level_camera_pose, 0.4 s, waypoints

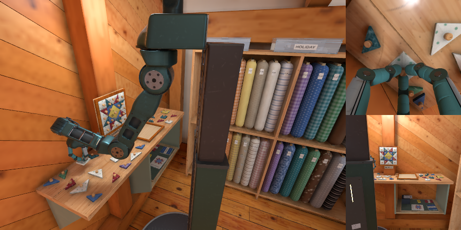R -466 572 685, -2 100 2, -7 2 -100, 8, tips 0 -13 151, 11 6 151, -10 6 151. Base. Camera 635, 0 42 91, 100 -1 0
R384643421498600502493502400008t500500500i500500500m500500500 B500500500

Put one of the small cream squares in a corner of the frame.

R407640421492599506494506400000t500511494i485491490m515491490
